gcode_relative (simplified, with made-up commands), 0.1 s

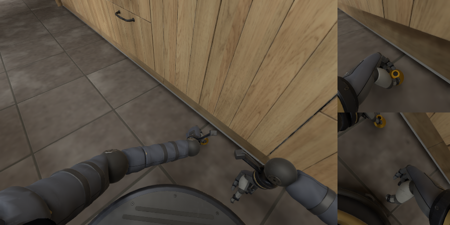R 292 -217 116, -48 39 -78, 73 -31 -61, 35, tips 15 12 124, 15 82 126, 6 44 74, -10 40 66, -21 39 60. L 575 -130 28, 21 -53 -82, -93 -37 0, 15, tips 15 -26 125, 16 -68 125, 6 -44 74, -10 -40 66, -21 -39 60. Base. Head 6 50. Camera 126 7 758, 63 6 -77, 10 -100 0

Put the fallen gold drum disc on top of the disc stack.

T2 G91 G1 X0.0 Y0.0 Z0.0 A0.0 B0.0 C0.0 S0.0
T2 M100 (thumb) 0.0 -1.4 0.0
T2 M100 (index) 0.0 1.6 0.0
